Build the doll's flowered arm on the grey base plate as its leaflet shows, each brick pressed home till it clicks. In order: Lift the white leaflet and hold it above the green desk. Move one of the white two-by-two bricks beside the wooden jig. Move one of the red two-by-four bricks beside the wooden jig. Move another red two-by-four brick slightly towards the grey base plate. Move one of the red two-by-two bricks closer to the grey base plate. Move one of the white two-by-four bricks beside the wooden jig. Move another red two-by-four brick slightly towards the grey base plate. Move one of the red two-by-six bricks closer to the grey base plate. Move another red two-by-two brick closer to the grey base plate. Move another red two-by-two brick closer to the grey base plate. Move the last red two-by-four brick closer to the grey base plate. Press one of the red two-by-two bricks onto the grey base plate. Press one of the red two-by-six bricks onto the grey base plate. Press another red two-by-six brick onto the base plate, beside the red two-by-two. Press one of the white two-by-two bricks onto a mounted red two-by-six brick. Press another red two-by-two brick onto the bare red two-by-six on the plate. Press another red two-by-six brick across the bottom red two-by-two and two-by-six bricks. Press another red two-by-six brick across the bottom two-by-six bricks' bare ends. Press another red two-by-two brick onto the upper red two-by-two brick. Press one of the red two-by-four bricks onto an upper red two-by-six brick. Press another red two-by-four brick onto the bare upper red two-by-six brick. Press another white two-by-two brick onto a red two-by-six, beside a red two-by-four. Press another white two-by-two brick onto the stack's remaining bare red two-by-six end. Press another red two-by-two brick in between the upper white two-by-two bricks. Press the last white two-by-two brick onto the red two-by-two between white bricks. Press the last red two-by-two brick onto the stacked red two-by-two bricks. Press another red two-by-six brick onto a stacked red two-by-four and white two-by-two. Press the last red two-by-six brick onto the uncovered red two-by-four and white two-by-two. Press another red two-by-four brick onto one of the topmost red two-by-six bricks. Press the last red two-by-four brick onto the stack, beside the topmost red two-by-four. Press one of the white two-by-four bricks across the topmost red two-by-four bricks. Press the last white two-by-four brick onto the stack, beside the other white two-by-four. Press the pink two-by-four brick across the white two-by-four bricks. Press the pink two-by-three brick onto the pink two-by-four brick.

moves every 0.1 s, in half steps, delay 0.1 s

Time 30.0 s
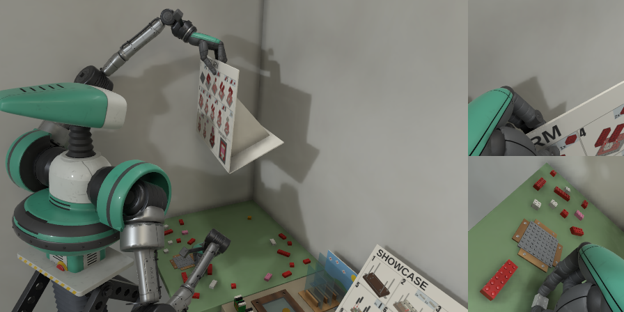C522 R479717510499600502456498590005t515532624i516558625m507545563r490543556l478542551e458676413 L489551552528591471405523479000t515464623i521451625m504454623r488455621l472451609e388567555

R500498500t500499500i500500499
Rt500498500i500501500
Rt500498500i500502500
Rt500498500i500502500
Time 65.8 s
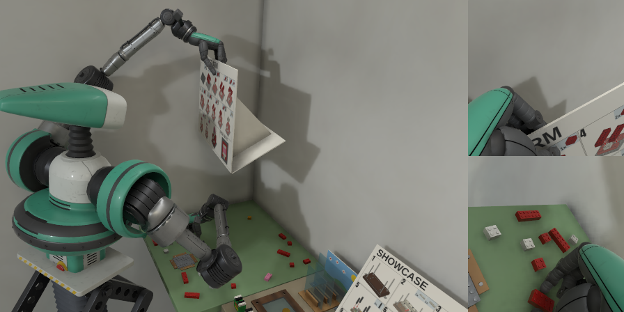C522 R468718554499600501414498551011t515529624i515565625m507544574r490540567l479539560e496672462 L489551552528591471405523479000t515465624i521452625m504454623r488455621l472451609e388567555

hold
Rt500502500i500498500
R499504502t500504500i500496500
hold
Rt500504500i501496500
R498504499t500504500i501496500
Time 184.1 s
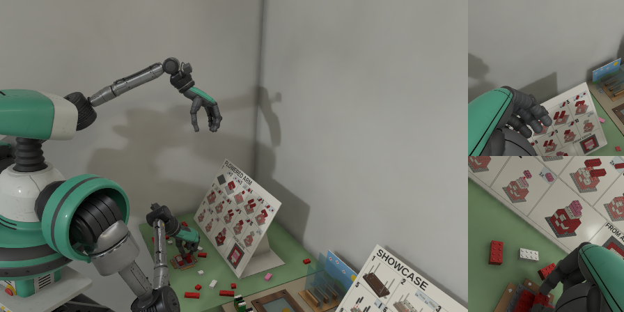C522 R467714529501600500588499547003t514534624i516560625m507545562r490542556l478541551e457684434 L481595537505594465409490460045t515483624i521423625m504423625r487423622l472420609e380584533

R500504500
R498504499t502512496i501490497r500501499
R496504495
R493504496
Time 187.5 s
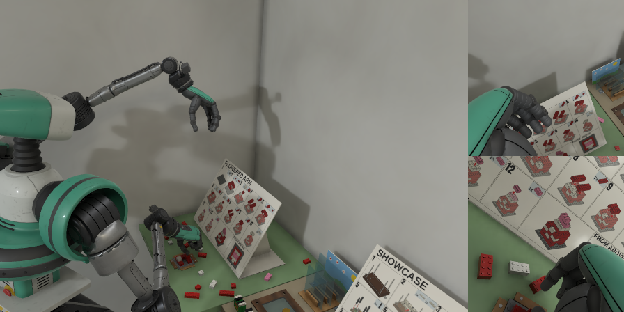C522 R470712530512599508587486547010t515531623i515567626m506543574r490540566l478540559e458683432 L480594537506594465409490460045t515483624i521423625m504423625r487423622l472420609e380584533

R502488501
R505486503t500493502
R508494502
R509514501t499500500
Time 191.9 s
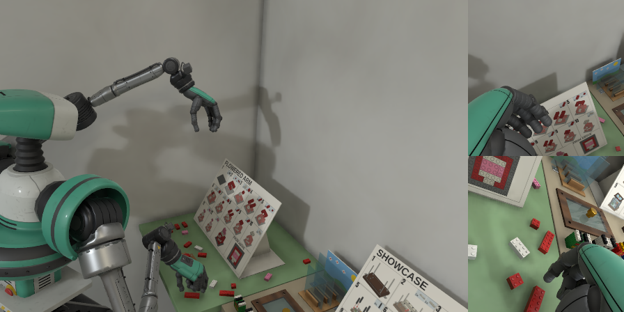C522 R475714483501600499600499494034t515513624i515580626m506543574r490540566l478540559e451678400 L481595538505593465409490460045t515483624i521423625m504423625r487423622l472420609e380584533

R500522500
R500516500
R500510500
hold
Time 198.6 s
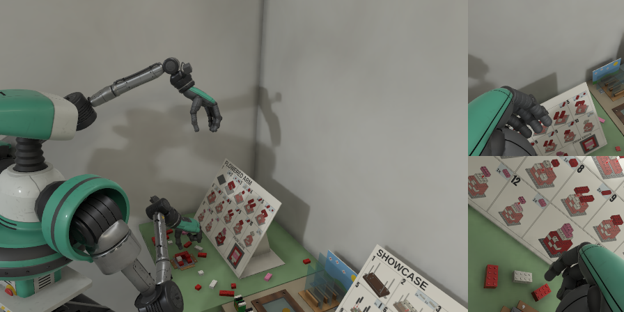C522 R468706533507600505587492549038t515510624i515583625m506544574r490541565l478540559e458683438 L481595537505593465409490460045t515483624i521423625m504423625r487423622l472420609e380584533

R498502499
R491512499498500499500r500500501l500499501
R484522500e498502499
R488528500
R498526499
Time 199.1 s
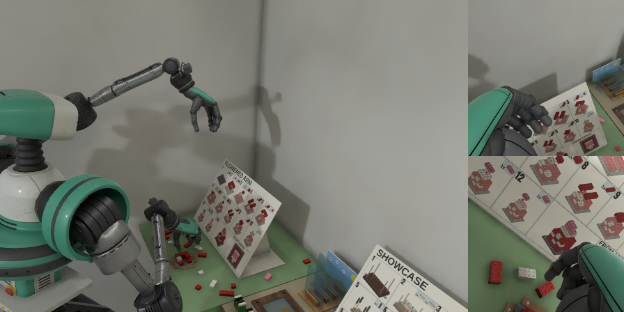C522 R466710533507600504587492549038t515510624i515583625m506544574r490540566l478539560e458684438 L481595537505593465409490460045t515483624i521423625m504423625r487423622l472420609e380584533

R503526499
R502532497
R503532495t501502501
R503528495t501502501
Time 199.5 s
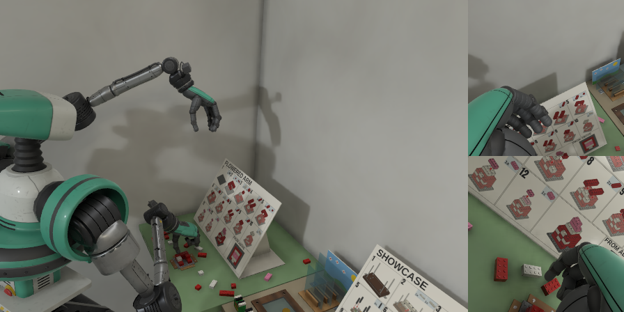C522 R466711534506600505587493549038t514510624i515583625m506544574r490540566l478539560e458684437 L480594537505594465409490460045t515483624i521423625m504423625r487423622l472420609e380584533

R501510498
R503492499
R519486504t500501501
R535486505
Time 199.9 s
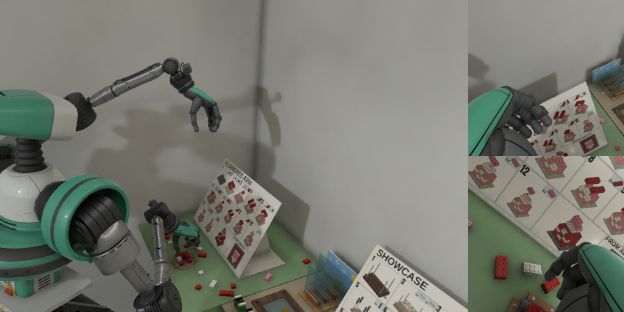C522 R467710534506600503587493549037t515511624i515583625m506544574r490540566l478539560e458684438 L481595538505593465409490460045t515483624i521423625m504423625r487423622l472420609e381584533

R530496504t500499500
R517508503
R508524502501500498500
R506536501
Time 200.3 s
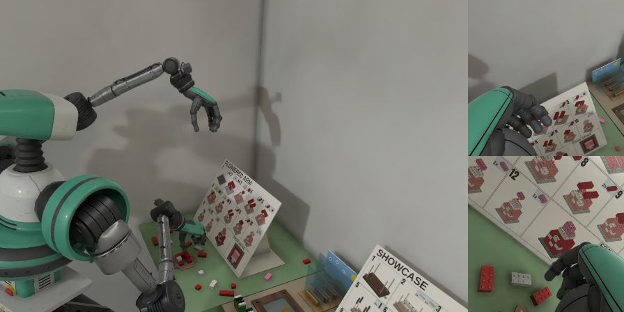C522 R472710534507600504587492549037t515511625i515583625m506544574r490540566l478539560e459683438 L481594537505594465409490460045t515483624i521423625m504423625r487423622l472420609e381584533

R504532498
R500528496t501503500
R498508499
R496488500e505496503
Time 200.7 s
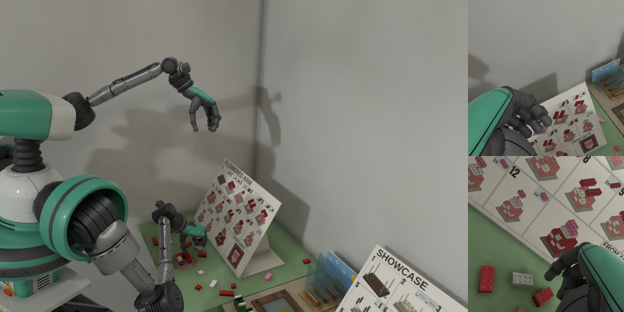C522 R473711534506600504587493549038t515510624i515583625m506544574r490540566l478539560e459683438 L480594537505594465409490460045t515483624i521423625m504423625r487423622l472420609e380584533

R486482501t500501501
R473486498
R475498494t500499500
R487508494t500499500
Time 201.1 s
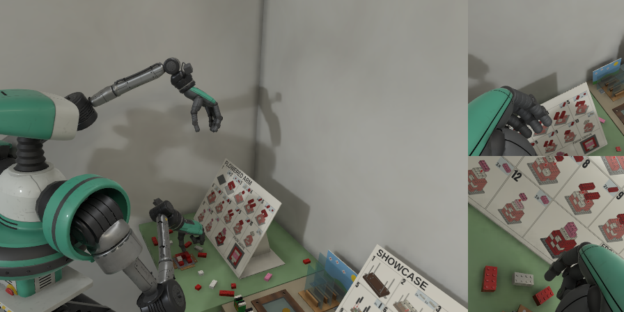C522 R469709534507600504587492549037t515512625i515583625m506544574r490540566l478539560e459683438 L481595538505593465409490460045t515483624i521423625m504423625r487423622l472420609e380584533

R497524498
R504536500
R504530498t500501500
R502526497
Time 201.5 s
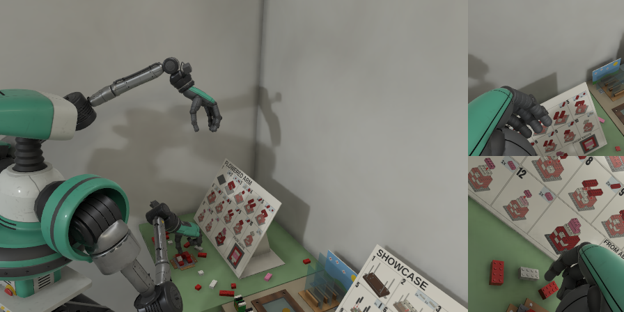C522 R469711534507600505587492549040t514508624i515583625m506544574r490540566l478539560e458683437 L481594537505594465409490460045t515483624i521423625m504423625r487423622l472420609e380584533

R499508497t500503500
R498486499
R500472500
R499468497
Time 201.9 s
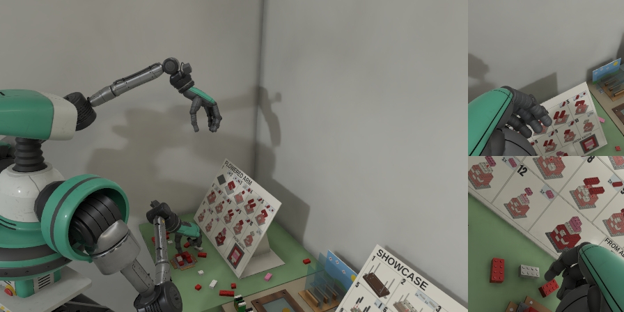C522 R468710534506600504587493549037t515511624i515583625m506544574r490540566l478539560e458683438 L481595538505593465409490460045t515483624i521423625m504423625r487423622l472420609e380584533

R499480495503500499500t500500501
Rt500499500
hold
R502500501
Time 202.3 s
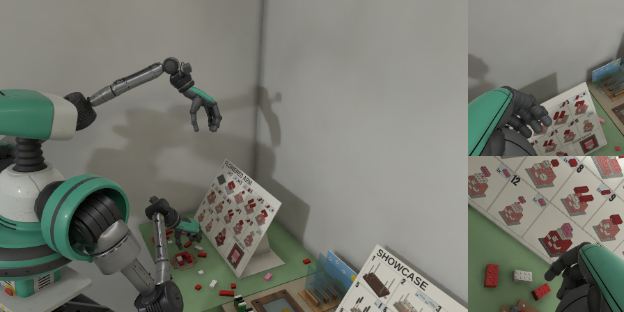C522 R468706533507600505587491549037t515511624i515583625m506544574r490540566l478539560e458683438 L481594537505594465409490460045t515483624i521423625m504423625r487423622l472420609e380584533

hold
hold
R489490514499498502500t500503500i500497500
R476486532499496502500t501511500i501490500m500500498r500500498l501500498
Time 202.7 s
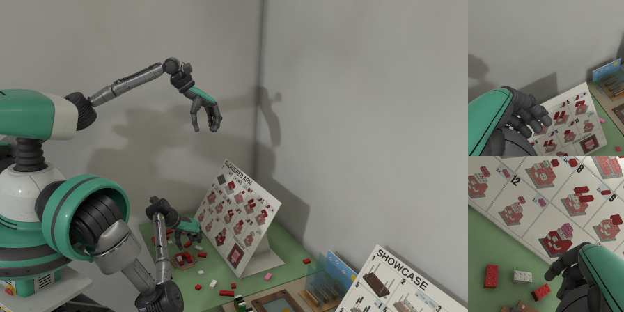C522 R468706534507600505587492549038t515511624i515583625m506544574r490540566l478539560e458683439 L481594537505594465409490460045t515483624i521423625m504423625r487423622l472420609e380584533

R455492559496494502500t500504500i500496500m499500500r501500500l501500500e484500565
R437502581496490502500t500499500i500502500m500500501e473498584
R426508596498490503500r500500501l500500501e462494594
R421512600497490505500t500497500e456488593
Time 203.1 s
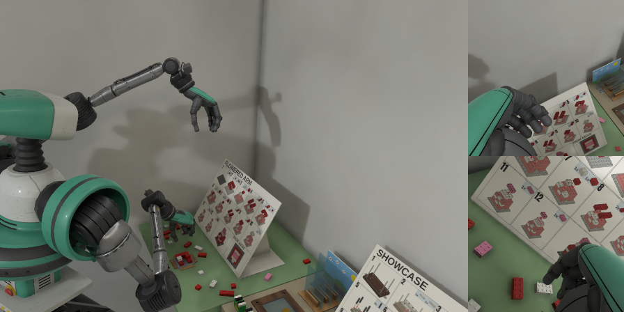C522 R458706547505600503584495553032t515515624i515579625m506543574r491540566l479539559e453683456 L481595537505594465409490460045t515483624i521423625m504423625r487423622l472420609e380584533

R425514593497490505500
R434516582498490503500
R455520559501492503500
R473520533
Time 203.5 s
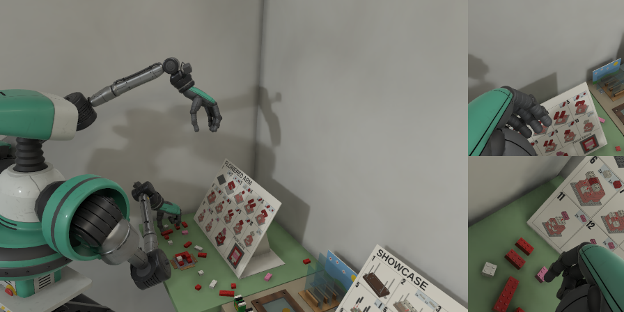C522 R443709566502600500581499559034t515513624i515581625m506544575r490540566l479539560e444679471 L481594538505594465409490460045t515483624i521423625m504423625r487423622l472420609e381584533

R490514513502498501500
hold
R500502500
hold
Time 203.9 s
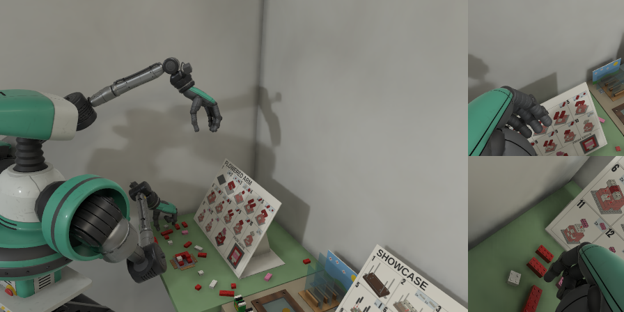C522 R441711569501600501580499560034t515513624i515581625m506544575r490540566l479539560e442679472 L481595537505594465409490460045t515483624i521423625m504423625r487423622l472420609e381584533

R500502500
R499512502499500502500
R499522502
R499526502
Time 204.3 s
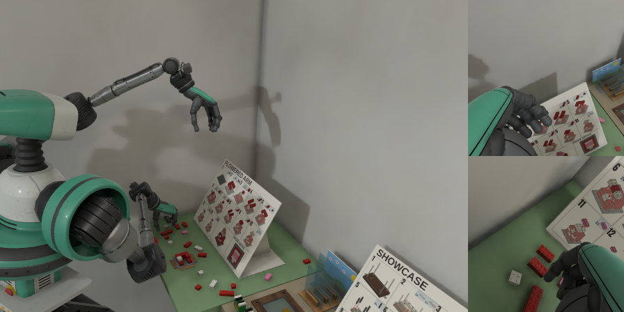C522 R441713569500600500580500560034t515513624i515581625m506544575r490540566l479539560e442679472 L481595537505594465409490460045t515483624i521423625m504423625r487423622l472420609e380584533

R500524500
R500518500
R500510500
hold
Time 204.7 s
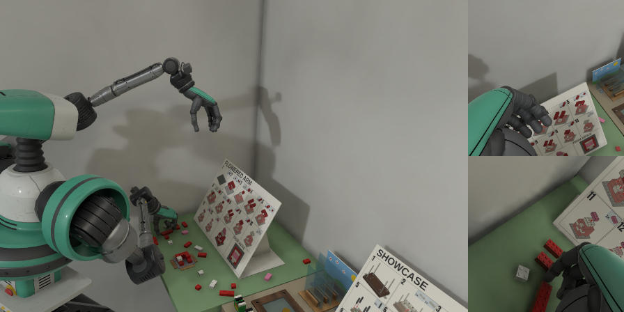C522 R441718569500600500580500560034t515513624i515581625m506544575r490540566l479539560e441679472 L481595537505593465409490460045t515483624i521423625m504423625r487423622l472420609e380584533

hold
R500504500
R500506500
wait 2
R502504501t500503500i500497500
R503504502t500506500i500495500
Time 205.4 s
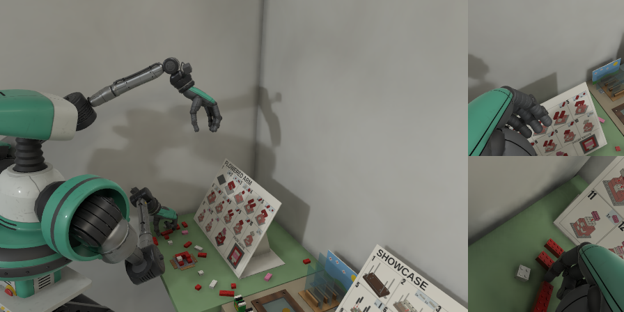C522 R441718570500600500580499560034t515513624i515581625m506544575r490540566l479539560e441679472 L481595537505594465409490460045t515483624i521423625m504423625r487423622l472420609e380584533

hold
R503504499i500495500
Rt500504500i500495500
Rt500500501i500499500
Rt500505500i500496500m500500499r500500499l500500499
